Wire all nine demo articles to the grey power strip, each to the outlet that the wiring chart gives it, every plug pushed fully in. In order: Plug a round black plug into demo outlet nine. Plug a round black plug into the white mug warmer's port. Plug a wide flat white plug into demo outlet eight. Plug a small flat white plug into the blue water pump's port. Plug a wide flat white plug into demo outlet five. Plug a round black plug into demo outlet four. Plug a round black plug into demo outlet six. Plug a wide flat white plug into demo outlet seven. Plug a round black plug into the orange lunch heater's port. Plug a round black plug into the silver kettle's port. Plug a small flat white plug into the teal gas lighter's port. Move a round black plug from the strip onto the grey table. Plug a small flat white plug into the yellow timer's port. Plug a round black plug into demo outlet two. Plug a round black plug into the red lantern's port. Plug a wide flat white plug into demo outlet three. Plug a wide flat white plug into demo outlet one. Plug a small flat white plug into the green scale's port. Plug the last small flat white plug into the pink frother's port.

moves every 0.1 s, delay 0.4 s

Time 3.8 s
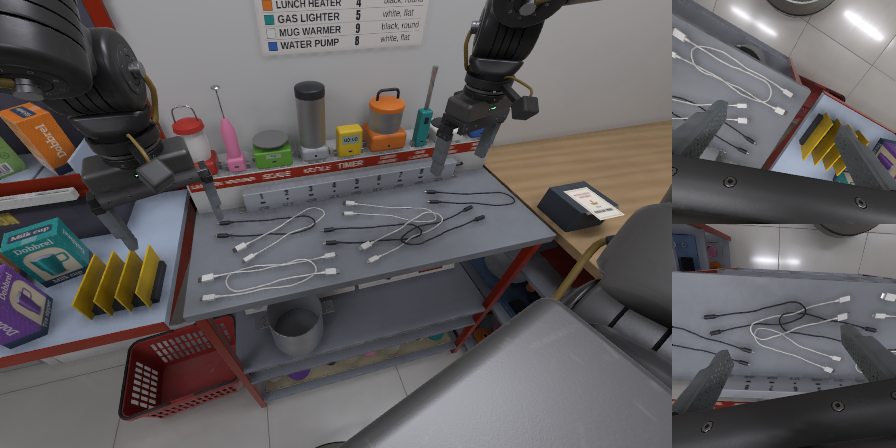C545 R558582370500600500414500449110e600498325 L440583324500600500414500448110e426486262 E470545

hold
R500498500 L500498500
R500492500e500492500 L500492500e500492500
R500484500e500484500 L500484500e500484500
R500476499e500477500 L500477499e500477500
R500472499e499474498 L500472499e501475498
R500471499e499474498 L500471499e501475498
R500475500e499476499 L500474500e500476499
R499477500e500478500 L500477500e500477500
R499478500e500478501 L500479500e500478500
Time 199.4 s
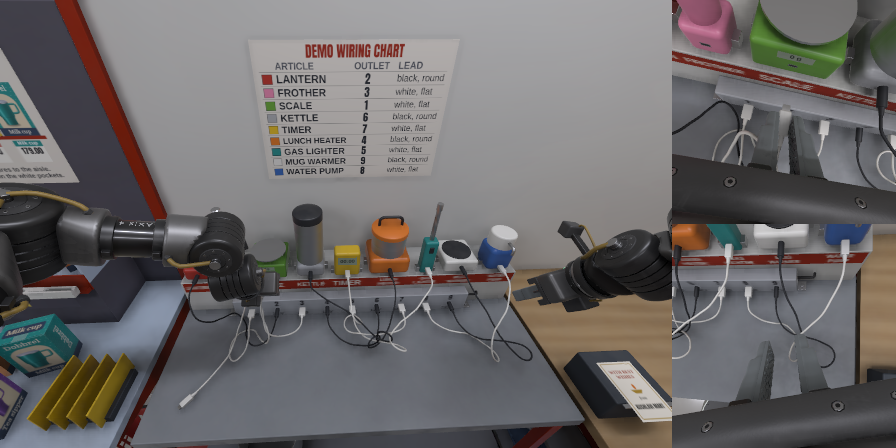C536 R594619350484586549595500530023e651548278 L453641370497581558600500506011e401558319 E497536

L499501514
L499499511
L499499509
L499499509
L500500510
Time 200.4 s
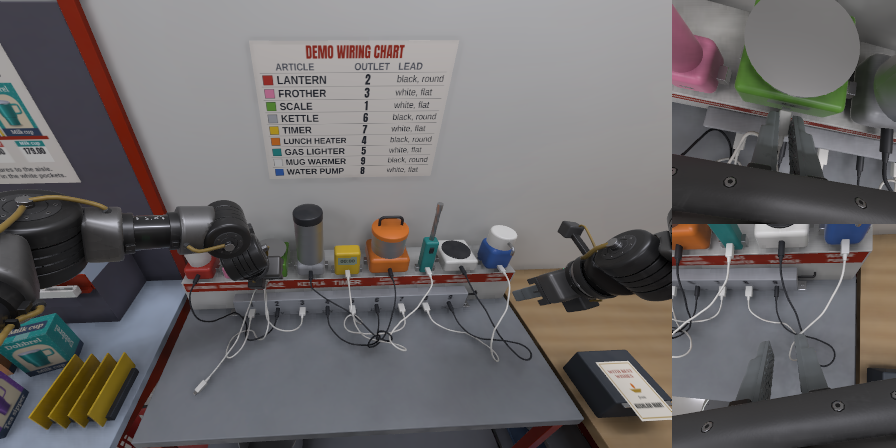C536 R594619351484586549595500530023e651548278 L452644385497583556600500506011e404561322 E497536

hold
L500500506501500500500
L501500501500500500511
L501500500
L500500500
hold
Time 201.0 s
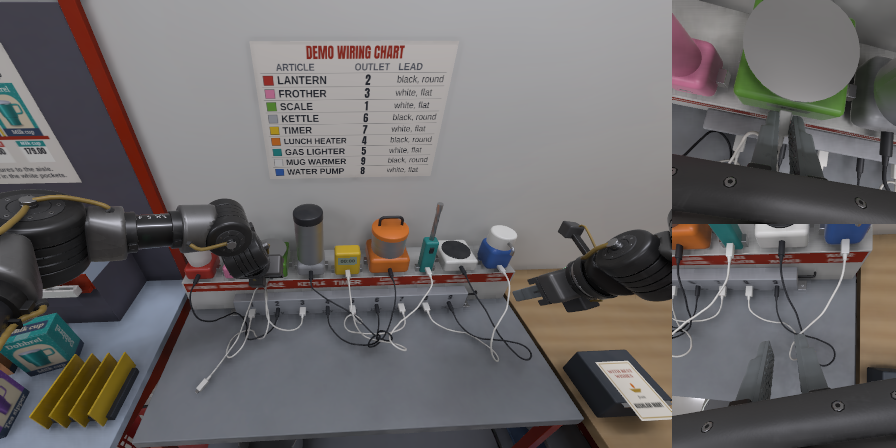C536 R594619351484586549595500530023e651548279 L452644386497583555600500506011e405561322 E497536

L499498497
L500494489
L501489480500499500500
L500484467500493500500
L497482459500485500500e511476502
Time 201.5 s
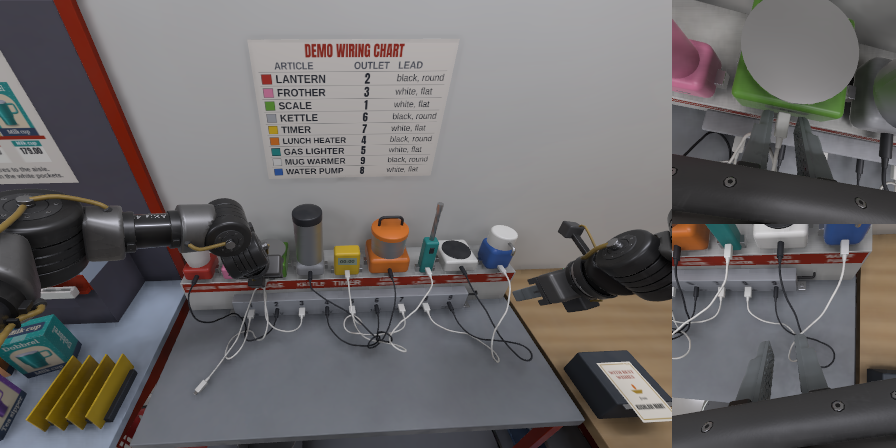C536 R594619350484586549595500530023e651548277 L452644385497583555600500506022e404561321 E497536

L493489462499476500500e529467506
L489498471499469500500e545464508
L488504479498464500500e552469507
L487505481498463501500e554476505
L486505481499463501500e550479502
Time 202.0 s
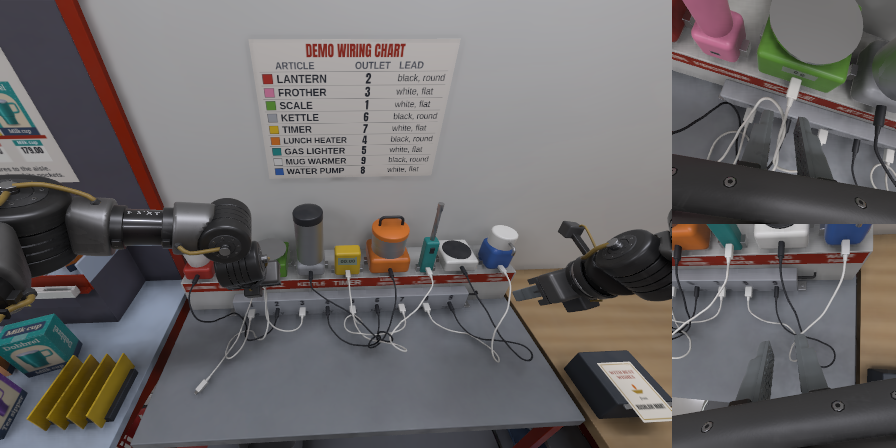C536 R594619350484586549595500530023e651548277 L452637371490583554598499518022e404555320 E497536

L485505480499463500500e541486500
L486504481499463500500e532494500
L487505482499463500500e525499500
L487505484499464500500e521500500
L487506485500464499500e513503500
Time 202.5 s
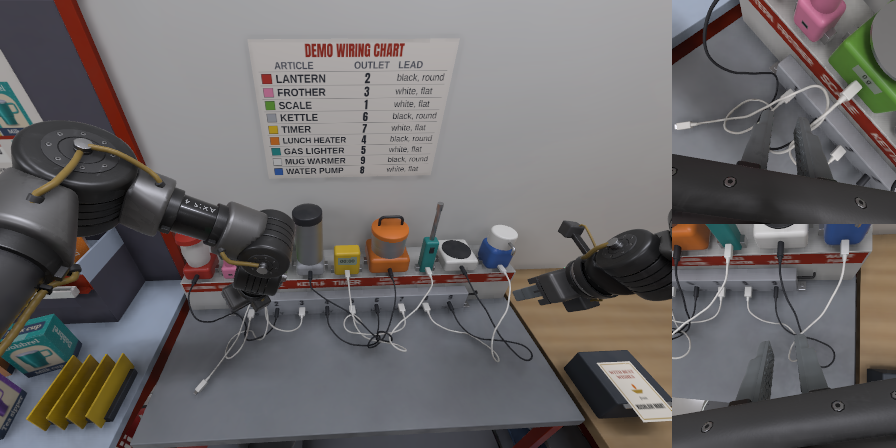C536 R594619350484586549595500530023e651548277 L446639360463584539572500569022e426542323 E497536

L487505486500464499500e508506501
L487505486500464499500e503506501
L487504487499465499500
L487505487499464499500
L486506488500464499500e491512503
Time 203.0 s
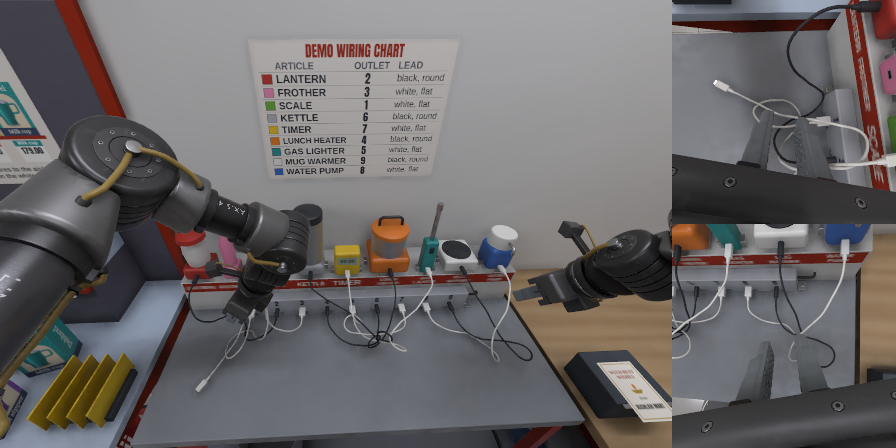C536 R594619350484586549595500530023e651548277 L440642352448585510518500598022e438540324 E497536

L486506490500464499500e490509502
L487505490500465500500
L487505490500465499500
L487505490501466499500e476507500
L486505491501467500500e476505499
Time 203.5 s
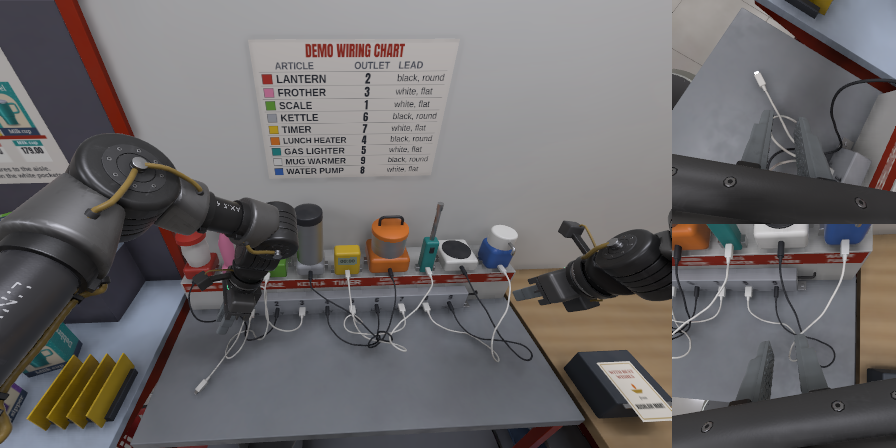C536 R594619350484586549595500530023e651548277 L433644346453586478458500591022e436545325 E497536

L490504493500474500500
L494503495500482500500
L497501498500491500500
hold
R500500500
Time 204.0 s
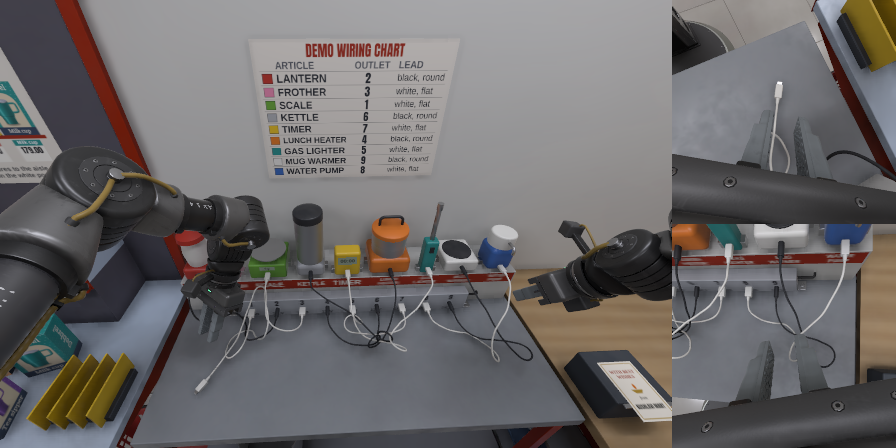C536 R594619350484586549595500530023e651548277 L428646342471586459418500557022e426549325 E497536

hold
hold
L495501488501502499500
L490504477501504499500
L487516471501506499500
L487529473500506500500
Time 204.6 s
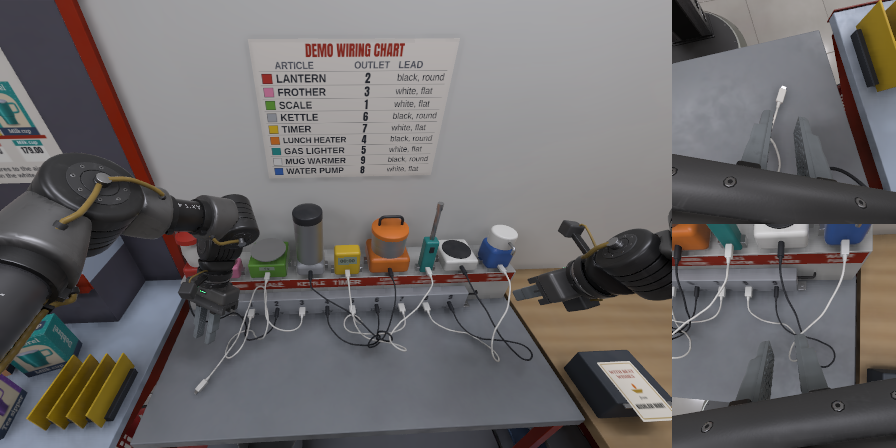C536 R594619350484586549595500530023e651548277 L426647340479586454409500542022e422551325 E497536

L492544482e494528501
L497550493e506535503
L501546500
L501536501
L501524500
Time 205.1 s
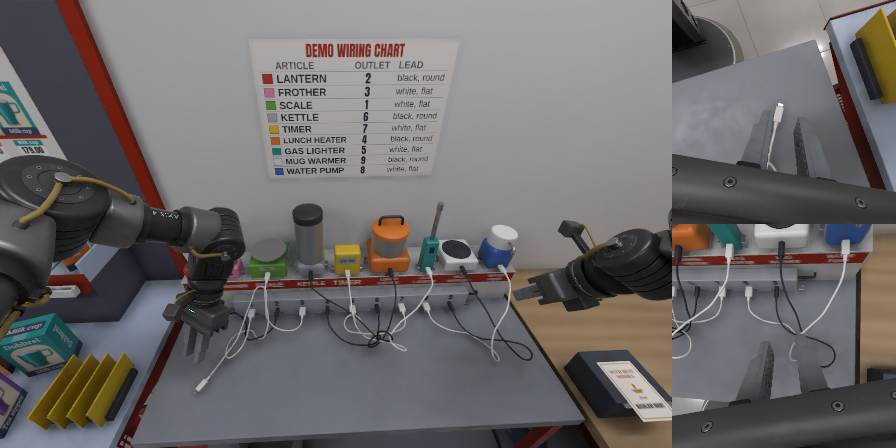C536 R594618351484586549595500530023e651548278 L422653331476587457412500548022e412552323 E497536

L499516499
L499508499
hold
hold
L500500500500500500497
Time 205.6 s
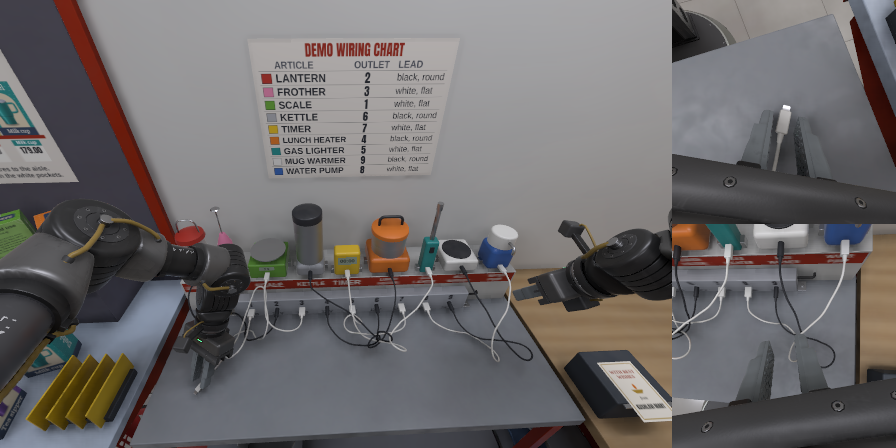C536 R594619350484586549595500530023e651548277 L421673329476587456413500549022e415567323 E497536

L500500500500500500496
hold
hold
hold
hold
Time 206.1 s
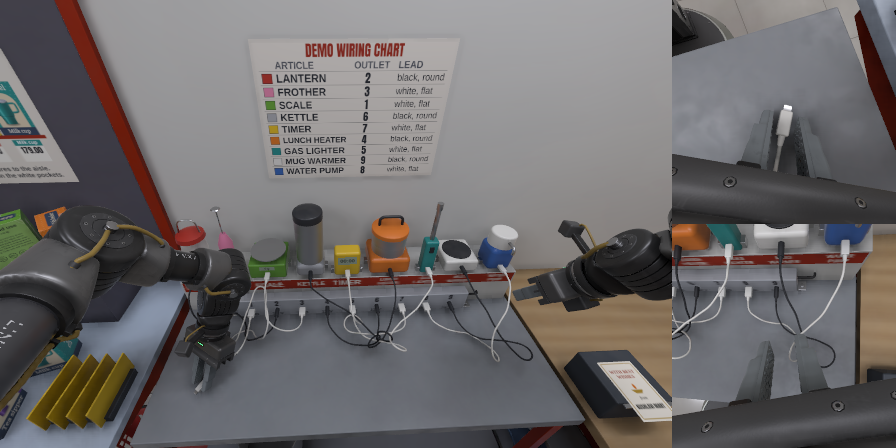C536 R594619350484586549595500530023e651548277 L421675329476587457413500549022e415569324 E497536

hold
L500500500500500500497
hold
L499500500500500500497
hold
L500500500500500500497
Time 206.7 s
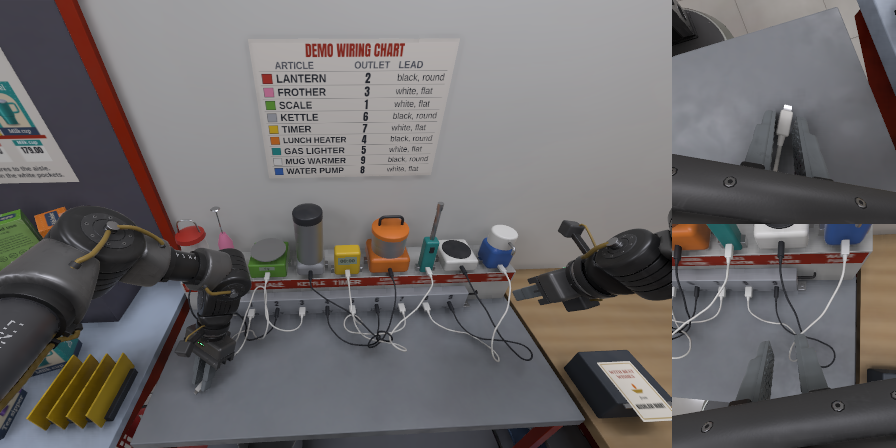C536 R594619350484586549595500530023e651548277 L421675329476587457413500549016e415569324 E497536

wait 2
L500500500500500500496
L500502500500500500509
L500504500
L500506499
L499507499
hold
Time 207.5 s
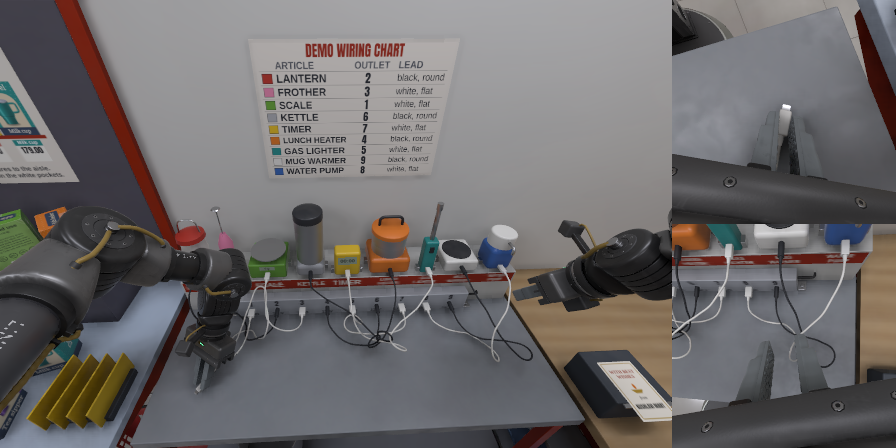C536 R594619350484586549595500530023e651548278 L421675329476587456413500549012e416569324 E497536

hold
hold
L499502500500500500490
hold
L499501500
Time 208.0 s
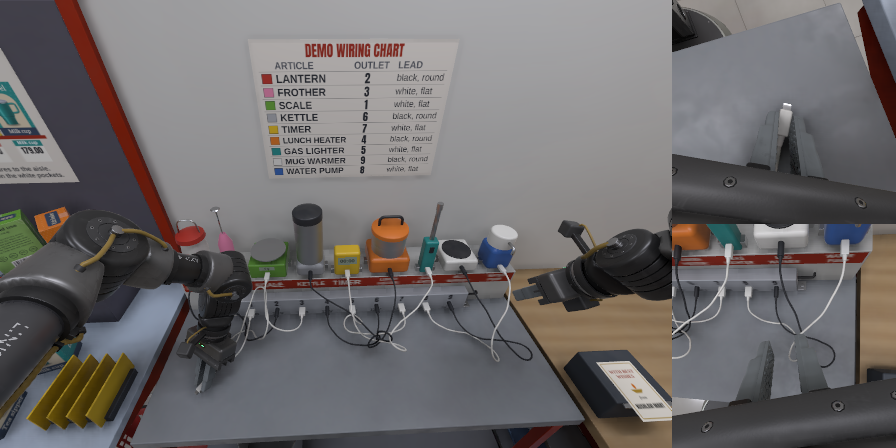C536 R594619350484586549595500530023e651548278 L421677329476587456413500549013e416571324 E497536

hold
L499500500
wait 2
L500488500500501500500
L500475501500502500500
L501459506500510500500
L502454510500520500500
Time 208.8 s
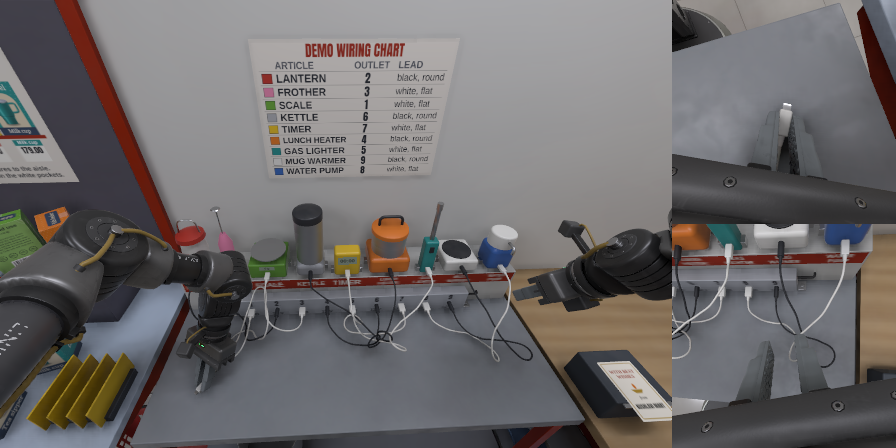C536 R594619350484586549595500530023e651548278 L421677329476587456413500549012e416571324 E497536

L504458516499529500500
L504469520499534501500
L504476522499536502500
L504478522500538501500
L504481521500537501500
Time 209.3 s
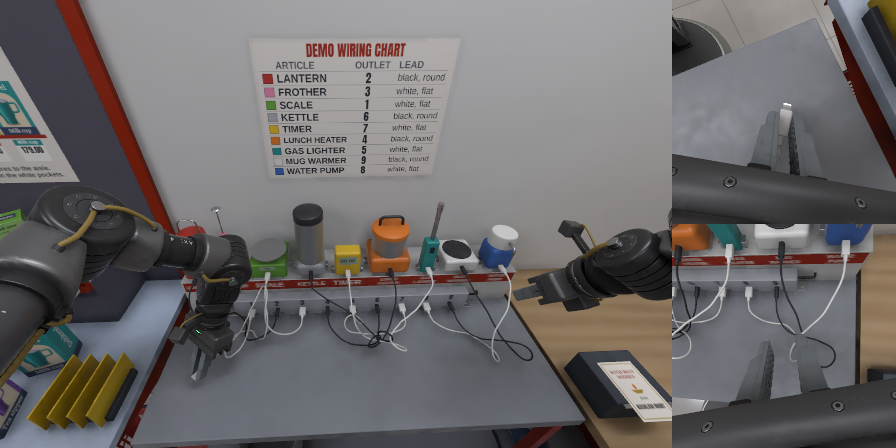C536 R594618350484586549595500530023e651548277 L422663331470587461420500560012e416559324 E497536

L503482521500537501500e516475497
L503485520500537501500e507480497
L504487520500538501500e498485497
L504490519501537501500e487491497
L504491520501537501500e483494497
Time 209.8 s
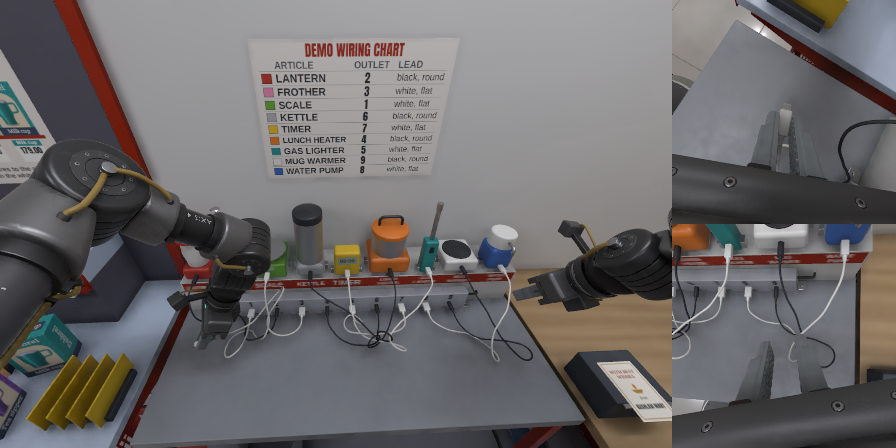C536 R594619350484586549595500530023e651548277 L423650341452586484469500595012e426546324 E497536

L503492519501537500500e475495496
L503493519500537500500e469498495
L503494518501537500500e462504494
L503496518501537501500e455509492
L503497518501537500500e445516488
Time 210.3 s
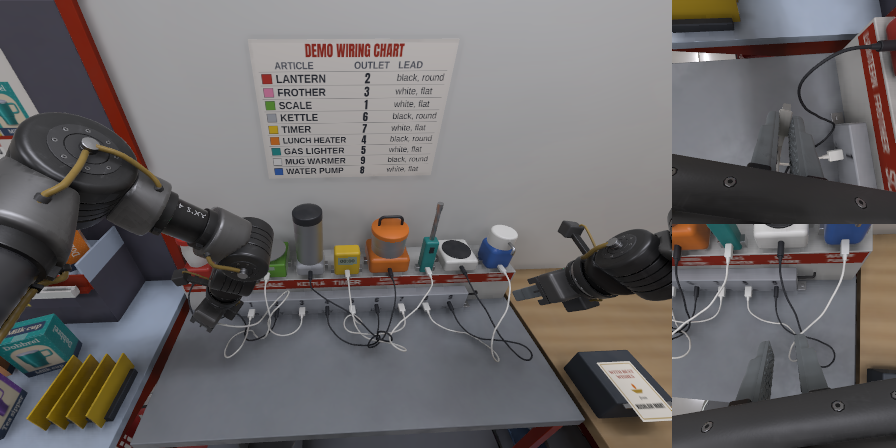C536 R594619350484586549595500530023e651548277 L425644351450585517532500595012e425539323 E497536

L502498518501537500500e440519483
L502497518501537500500e438521478
L502498517501535500500e446519477
L502498514501528500500e460511480
L502499509501520499500
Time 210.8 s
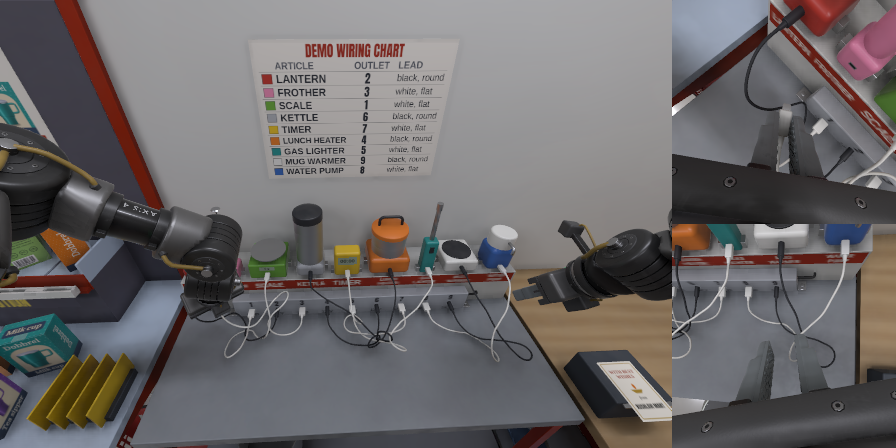C536 R594619350484586549595500530023e651548277 L427642361469585544582500558012e405542319 E497536

L502499505501511499500
hold
L501500500500501500500
hold
hold
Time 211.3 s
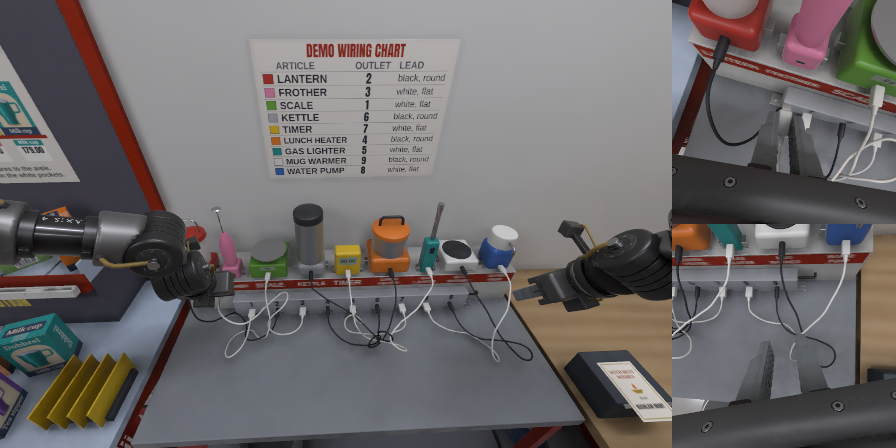C536 R594618350484586549595500530023e651548278 L428641368493584554599500512012e384548310 E497536

hold
L499504510498500500500
L499507519496500500500
L499509525496500500500
L499508524497500500500
L499504521
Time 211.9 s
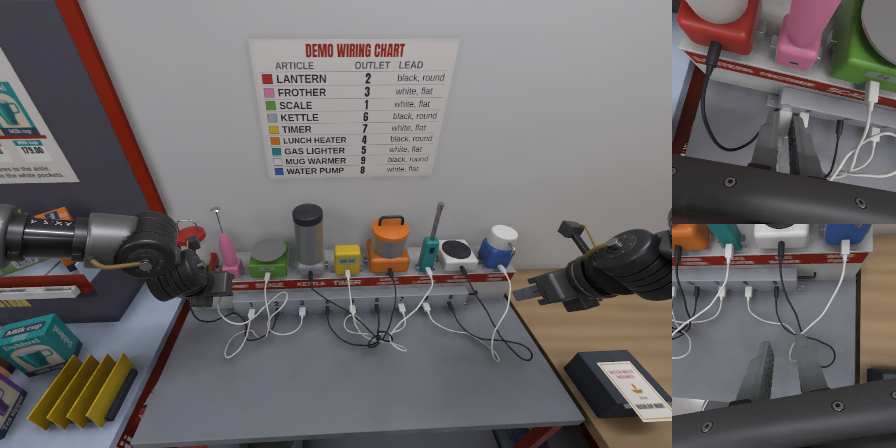C536 R594619350484586549595500530023e651548277 L428641368497584555600500506012e382549309 E497536

L499501516
L500499511
L500499508500500500500
L499500508
L499500509
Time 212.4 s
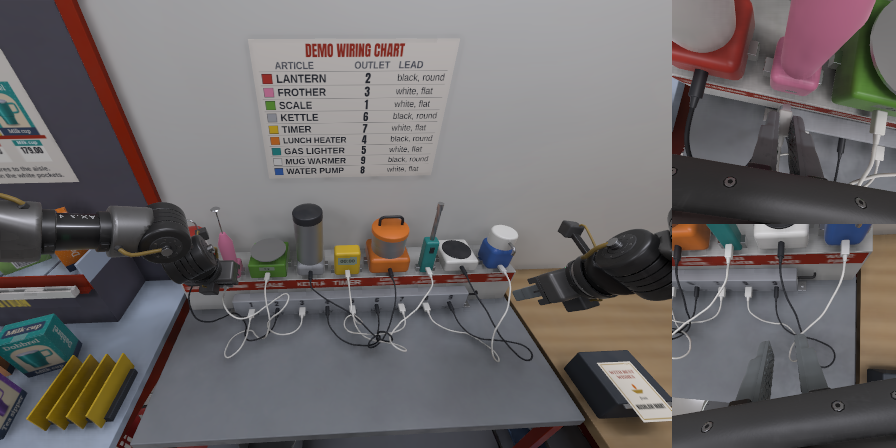C536 R594619350484586549595500530023e651548277 L428644378497586550600500506012e387552312 E497536

L499500511
L499500513
R500501502 L499500513
hold
hold
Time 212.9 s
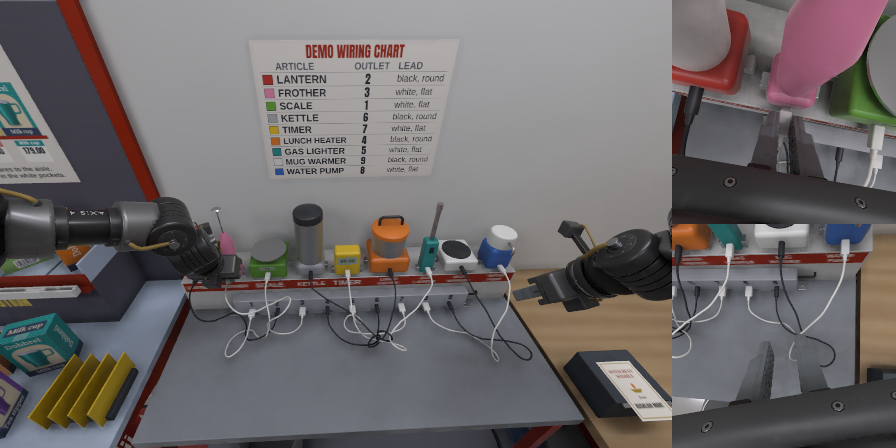C536 R594618351484586549595500530023e651548278 L427644383497587549600500505012e389553314 E497536

hold
L500500505501500500500
L500500501500500500511
L500500500
L500500499
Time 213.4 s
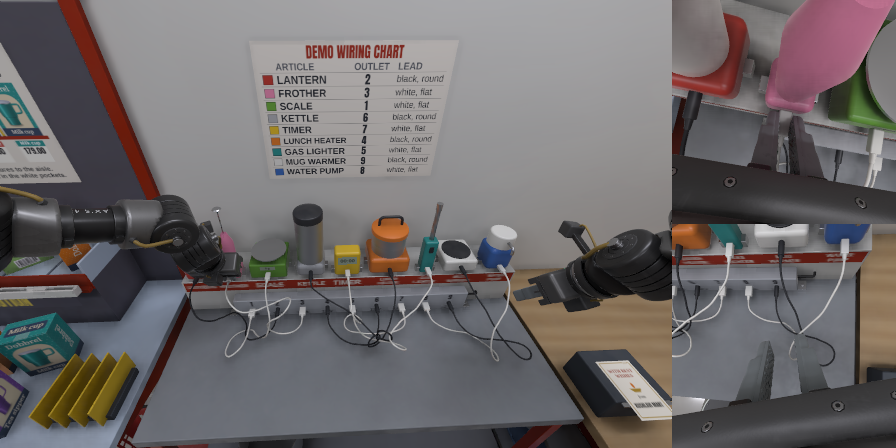C536 R594618351484586549595500530023e651548279 L427644384497588548600500505011e390553315 E497536

R500500500
L499498497
L500493490502500500500
L499487479504500500500e485489490
L495479462505501500500e473483481
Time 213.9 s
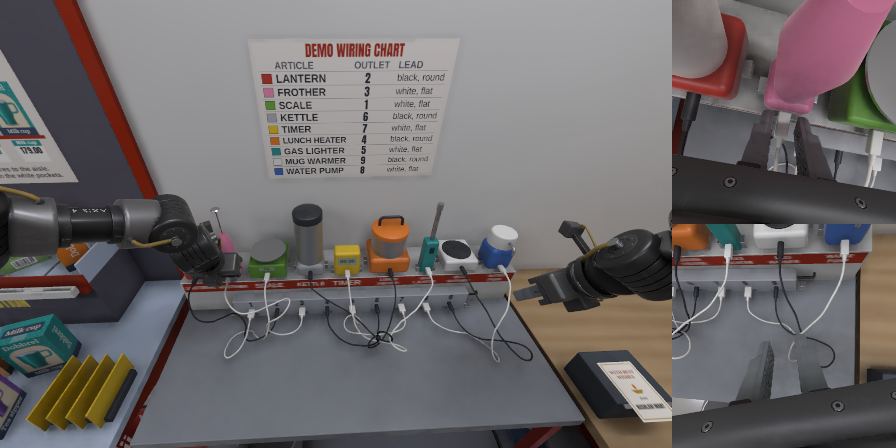C536 R594619350484586549595500530023e651548277 L428644383497588548600500505022e389552314 E497536

L486474450505503500500e463479472
L473473445503505500500e452480460
L462476446500507500540
L453478449498508500540
L450477453498509500540
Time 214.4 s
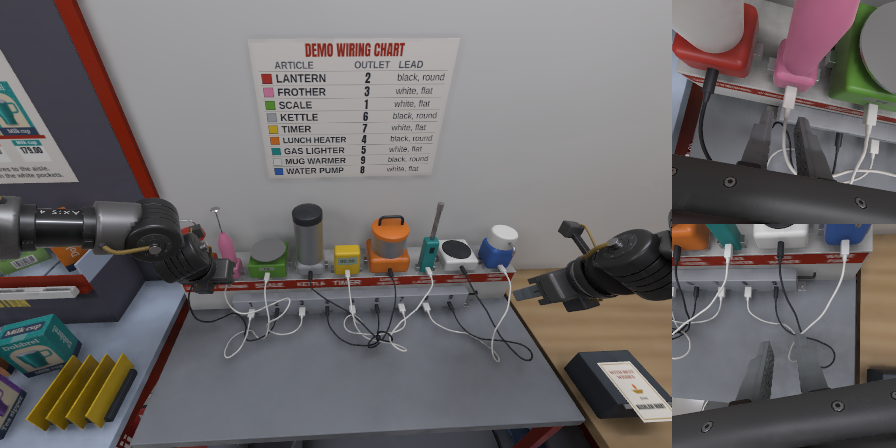C536 R594619350484586549595500530023e651548277 L426638372498585552600500504022e384549310 E497536

L448476458498509500537
L450476464498509500500
L459480473498508500500
L470486482499506500500
L484493492499503500500
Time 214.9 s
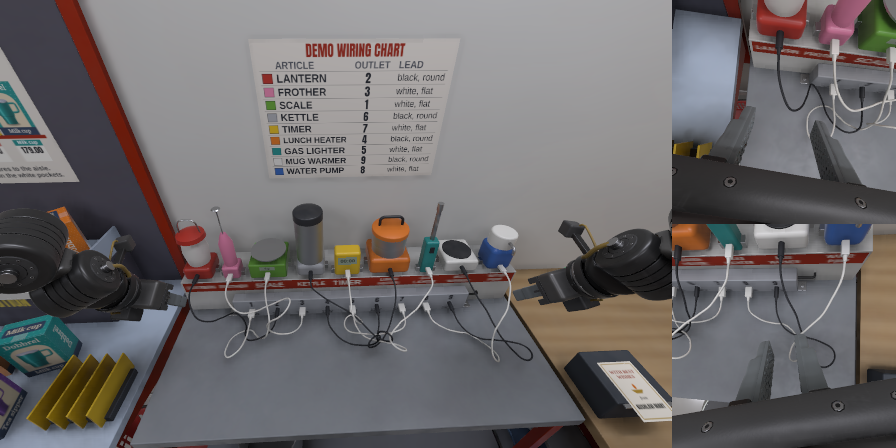C536 R594619350484586549595500530023e651548277 L407626347504585553600500492064e358543284 E497536

L494498498
hold
R500500500
hold
hold
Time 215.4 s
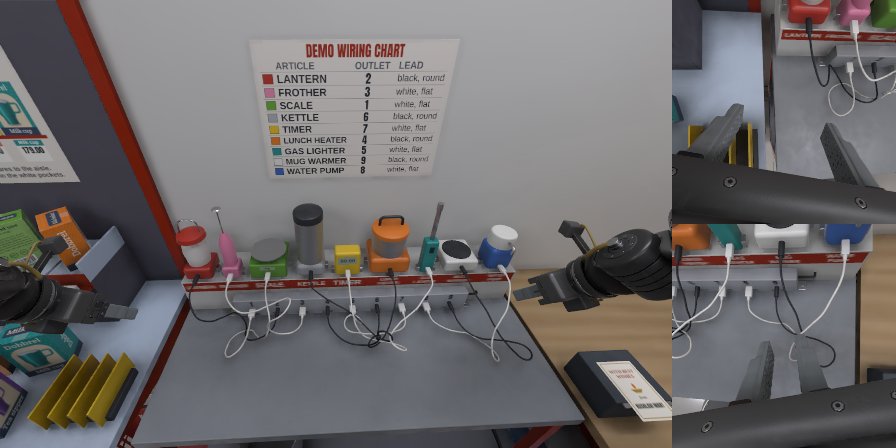C536 R594618351484586549595500530023e651548278 L392619337510585551598500482080e345547258 E497536

hold
hold
hold
hold
hold
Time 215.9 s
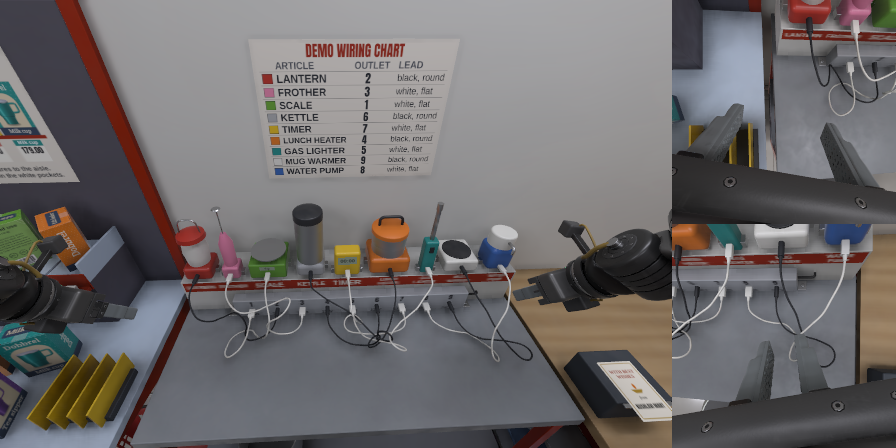C536 R594618350484586549595500530023e651548278 L392618337510586551598500482080e345547258 E497536

hold
hold
hold
hold
hold
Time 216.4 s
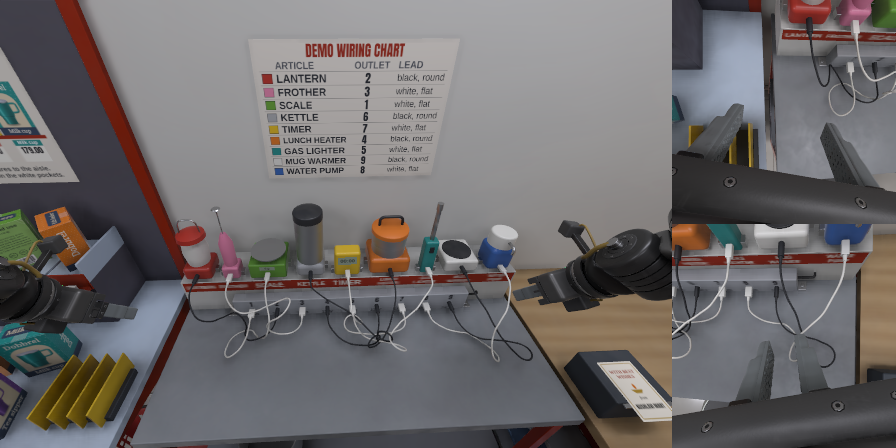C536 R594618350484586549595500530023e651548278 L392618337510586551598500482080e345547257 E497536

hold
hold
hold
hold
hold
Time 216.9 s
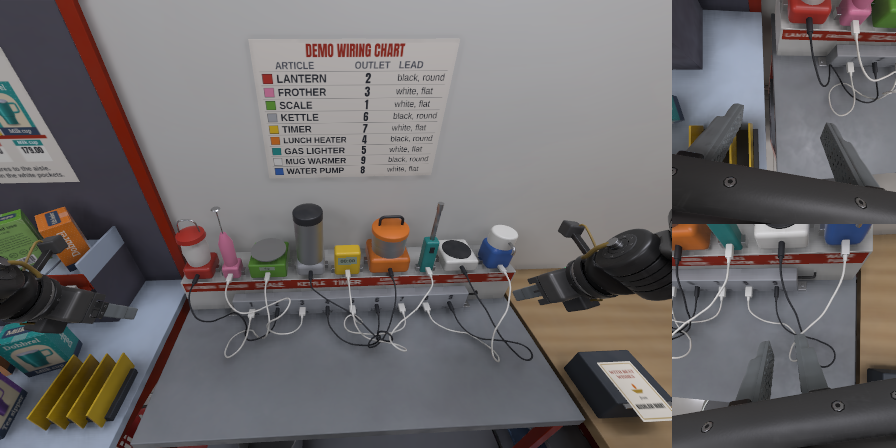C536 R594619350484586549595500530023e651548277 L392619337510586551598500482080e345547257 E497536

done
